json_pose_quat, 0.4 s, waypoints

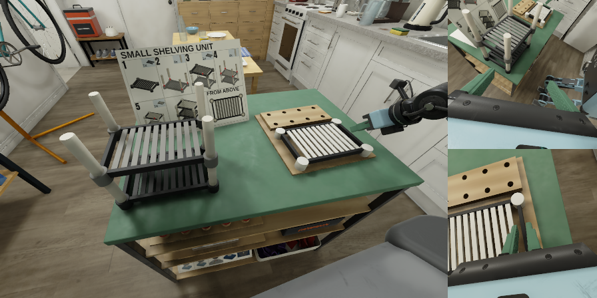R 514 -591 68, 57 -3 -82, -6 -100 0, 17. L 399 274 269, 22 -72 -66, -96 -29 -1, 110. Base. Head -17 46. Camera 214 -24 437, 66 -20 -72, -29 -96 0
{"right": {"position": [0.514, -0.591, 0.068], "rotation": [0.008, 0.954, -0.028, 0.298], "gripper": 0.017}, "left": {"position": [0.399, 0.274, 0.269], "rotation": [0.245, 0.729, -0.545, 0.334], "gripper": 0.110}, "base": [0.000, 0.000, 0.000], "head": [-0.299, 0.804]}

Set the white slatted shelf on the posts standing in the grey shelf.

{"right": {"position": [0.520, -0.591, 0.033]}}
